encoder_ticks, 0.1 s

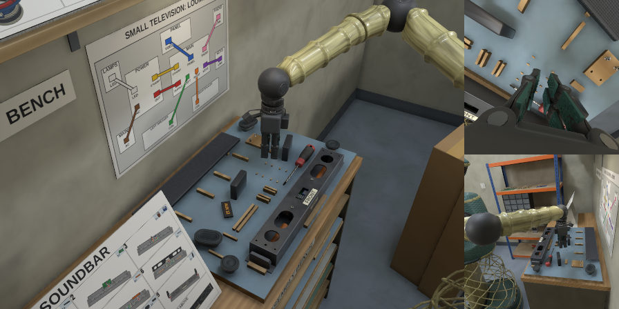R joints 116 55 59 108 102 77 48, 710 -299 95, -1 1 -100, -1 -100 -1, 18. Torso joints 571. Base. Camera 631 727 897, 15 -77 -62, -98 -18 -1
3368,2670,2725,3278,3214,2925,2598,18,571,0,0,2048

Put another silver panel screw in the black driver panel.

3356,2697,2728,3237,3202,2936,2316,18,571,0,0,2048
